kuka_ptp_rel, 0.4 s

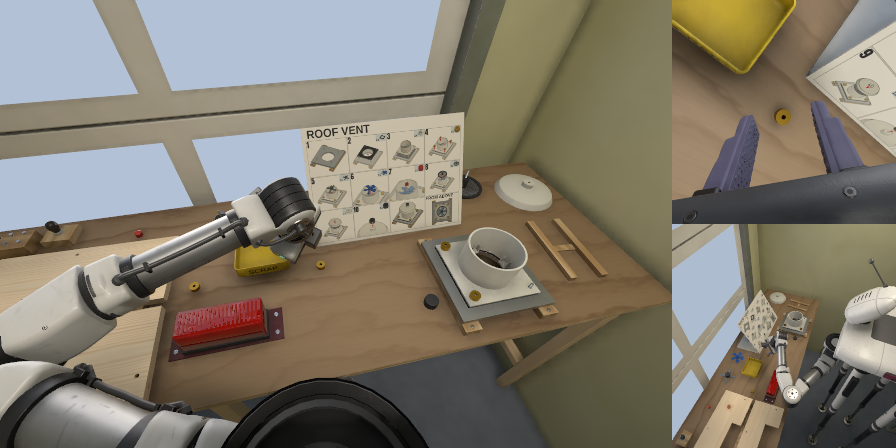R joints -76 89 84 139 -70 -82 56, 655 31 125, 44 -2 -90, 78 -49 39, 44. Torso joints 667. Base. Camera 249 -7 609, 68 -6 -73, -9 -100 0

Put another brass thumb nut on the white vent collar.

PTP_REL {A1 -11.00, A2 0.86, A3 0.59, A4 -9.99, A5 -11.79, A6 -0.41, A7 21.49}
SET_torso({t1 -1.9})
